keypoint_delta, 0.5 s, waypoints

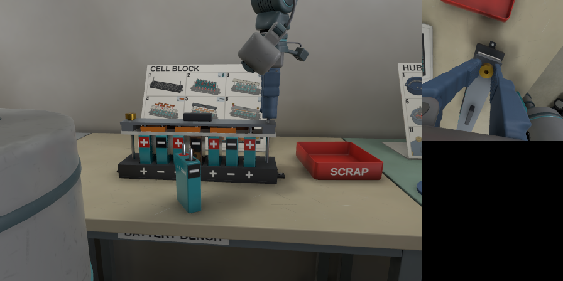R 133 118 724, 0 100 0, -6 0 -100, 24. Base. Camera 1079, 0 25 97, 100 1 0

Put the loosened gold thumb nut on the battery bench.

R483478500501499476498499524 B500500500
